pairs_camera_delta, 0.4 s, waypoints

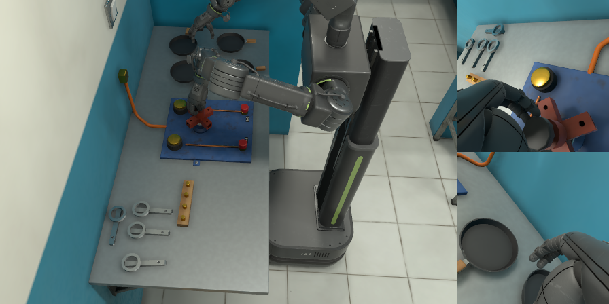R -107 -475 1791, 0 59 80, -98 16 -13, 68, tips 13 -1 105, 20 80 105, 5 80 105, -8 34 55, -18 33 50. L -107 -170 1554, 15 38 91, 52 -81 26, 39, tips 12 -13 104, 21 -66 105, 5 -65 105, -8 -34 55, -18 -32 50. Base. Camera 1279, 0 -59 -81

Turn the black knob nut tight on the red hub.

R: position x=+0 y=+0 z=+0 grip=-1 thumb thumb_x=+0 thumb_y=+0 thumb_z=+0 index index_x=+0 index_y=+0 index_z=+0 middle middle_x=+0 middle_y=+0 middle_z=+0 ring ring_x=+0 ring_y=+0 ring_z=+0 little little_x=+0 little_y=+0 little_z=+0 | L: position x=+0 y=+0 z=+0 rotation rx=-0.1 ry=+0.1 rz=+0.1 grip=-10 thumb thumb_x=+0 thumb_y=-5 thumb_z=+0 index index_x=-1 index_y=+5 index_z=+0 middle middle_x=+0 middle_y=+5 middle_z=+0 ring ring_x=+0 ring_y=+0 ring_z=+0 little little_x=+0 little_y=+0 little_z=-1 | base forward=+0 left=+0 turn_left=+0.0
